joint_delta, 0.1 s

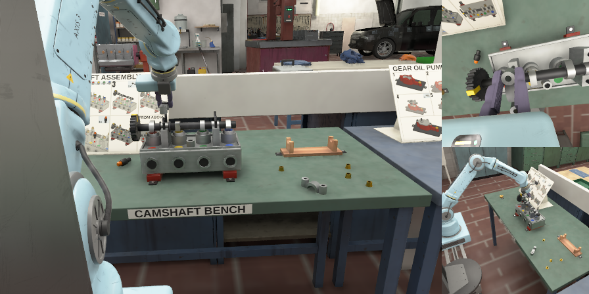R joints -8 40 -24 83 19 44 141, 717 -60 201, 42 0 -91, 0 -100 0, 18. Torso joints 502. Base. Camera -208 -170 395, 94 -4 -34, -5 -100 -2

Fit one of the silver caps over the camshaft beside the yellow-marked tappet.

R498502500501502497502493 B500500500
